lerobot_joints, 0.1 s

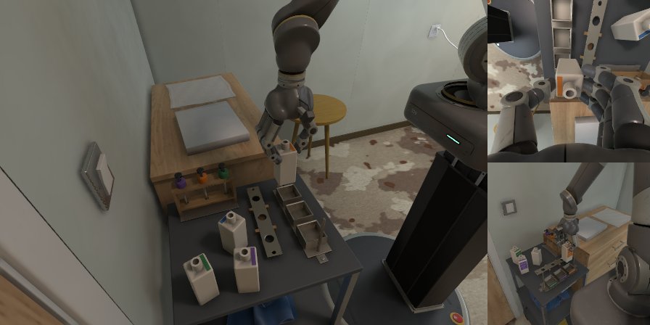R joints 34 20 28 127 -26 39 -10, 480 -58 1058, 4 0 -100, 99 11 4, 44, tips 0 -34 175, 30 31 177, 0 33 178, -30 32 178. Torso joints 892. Base. Camera 636 487 1461, -6 -78 -62, -99 13 -7
{"j1.pos": 33.8, "j2.pos": 20.0, "j3.pos": 28.3, "j4.pos": 127.1, "j5.pos": -26.2, "j6.pos": 39.3, "j7.pos": -10.3, "grip.pos": 29, "thumb_x.pos": 0.0, "thumb_y.pos": -33.7, "thumb_z.pos": 175.1, "index_x.pos": 30.3, "index_y.pos": 31.2, "index_z.pos": 177.5, "middle_x.pos": 0.0, "middle_y.pos": 33.5, "middle_z.pos": 177.8, "ring_x.pos": -30.3, "ring_y.pos": 32.0, "ring_z.pos": 177.7, "t1.pos": 892.3, "forward.pos": 0.0, "left.pos": 0.0, "turn_left.pos": 0.0}

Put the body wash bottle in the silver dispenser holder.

{"j1.pos": 32.5, "j2.pos": 23.3, "j3.pos": 25.5, "j4.pos": 130.1, "j5.pos": -28.1, "j6.pos": 32.7, "j7.pos": -7.5, "grip.pos": 19, "thumb_x.pos": 0.0, "thumb_y.pos": -9.5, "thumb_z.pos": 167.2, "index_x.pos": 30.3, "index_y.pos": 19.3, "index_z.pos": 174.4, "middle_x.pos": 0.0, "middle_y.pos": 17.8, "middle_z.pos": 173.8, "ring_x.pos": -30.3, "ring_y.pos": 19.4, "ring_z.pos": 174.6, "t1.pos": 892.4, "forward.pos": 0.0, "left.pos": 0.0, "turn_left.pos": 0.0}
